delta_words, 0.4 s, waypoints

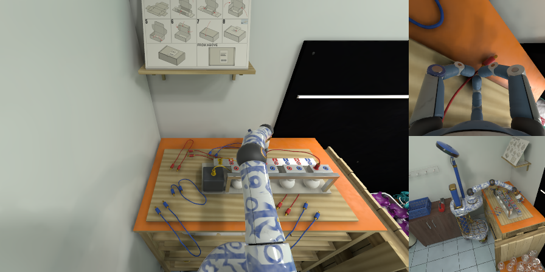R 348 727 745, 18 88 44, 97 -24 8, 8, tips 0 -13 132, 10 6 131, -10 6 131. Base. Head 0 40. Camera 1604, 0 64 76, 100 0 0

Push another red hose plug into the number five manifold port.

R down 2 near 1 close 5t500504500i497498501m504498501 B500500500
